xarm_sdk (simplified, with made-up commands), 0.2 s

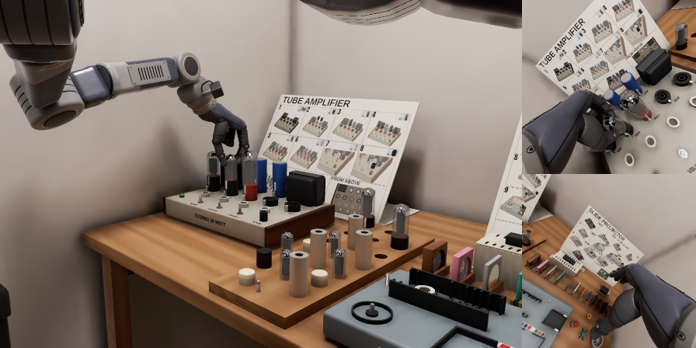R 482 -313 331, 0 0 -100, 100 0 0, 96, tips 15 -12 123, 21 106 124, 4 106 125, -13 107 122, -28 104 102. L 606 456 130, 1 0 -100, -99 17 -1, 20, tips 15 -28 124, 24 -64 125, 5 -62 125, -10 -43 56, -22 -42 51. Base. Camera -147 -355 342, 71 67 -22, 69 -73 0
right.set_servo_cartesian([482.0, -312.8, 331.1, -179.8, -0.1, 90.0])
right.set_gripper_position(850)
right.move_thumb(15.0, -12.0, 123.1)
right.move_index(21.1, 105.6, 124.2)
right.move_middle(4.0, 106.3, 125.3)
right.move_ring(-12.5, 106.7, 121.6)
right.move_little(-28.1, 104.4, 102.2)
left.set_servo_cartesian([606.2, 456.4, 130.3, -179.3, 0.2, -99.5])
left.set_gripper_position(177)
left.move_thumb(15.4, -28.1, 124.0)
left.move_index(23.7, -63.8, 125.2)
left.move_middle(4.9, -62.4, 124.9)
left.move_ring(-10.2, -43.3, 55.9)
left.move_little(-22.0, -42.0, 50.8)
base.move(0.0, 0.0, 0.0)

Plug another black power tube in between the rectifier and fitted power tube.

right.set_servo_cartesian([482.0, -312.3, 331.7, -179.9, -0.2, 90.0])
left.set_servo_cartesian([606.4, 456.9, 134.7, -179.3, 0.1, -99.5])
left.set_gripper_position(43)
left.move_thumb(19.5, -62.6, 109.2)
left.move_index(20.9, -45.9, 118.5)
left.move_middle(5.2, -47.1, 118.0)
left.move_ring(-10.3, -43.5, 56.1)
left.move_little(-21.6, -42.0, 50.7)
